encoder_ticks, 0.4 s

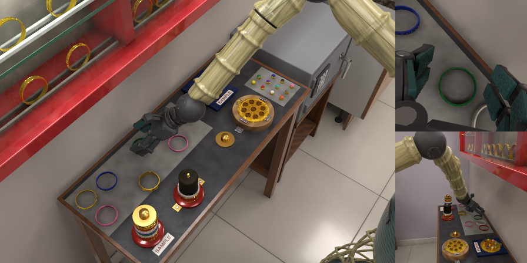R joints 119 21 32 98 39 22 103, 926 -98 55, 68 22 -70, 31 -95 0, 80. Torso joints 595. Base. Camera 480 608 1193, 20 -56 -80, -94 -34 0
3397,2291,2407,3161,2496,2299,3218,80,595,0,0,2048

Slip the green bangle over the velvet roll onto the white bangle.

3390,2291,2407,3148,2494,2295,3215,80,595,0,0,2048
